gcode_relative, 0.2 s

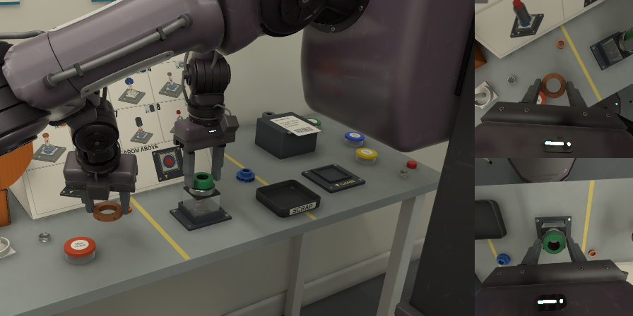R 435 59 90, 0 0 -100, -2 100 0, 52. L 435 257 80, 34 -24 -91, -56 -83 0, 51. Base. Camera -384 603 594, 72 -55 -42, -58 -81 7

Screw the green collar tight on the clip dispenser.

T1 G91 G1 X0.4 Y-0.4 Z0.0 A0.0 B0.1 C20.3 S51.7
T2 G91 G1 X0.0 Y0.0 Z0.0 A0.0 B0.0 C0.0 S43.0
